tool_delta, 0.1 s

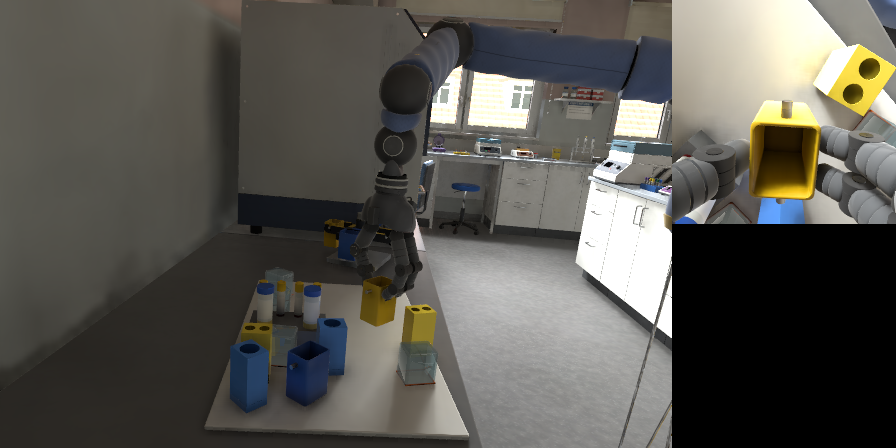R 107 318 855, -1 100 0, 70 1 -72, 41, tips 0 -32 176, 15 31 178, -15 31 178. Base. Camera 463, 2 24 97, 100 -7 0

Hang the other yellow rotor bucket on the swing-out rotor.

R517487477499501512485t500514496i500489497m500488497 B500500500
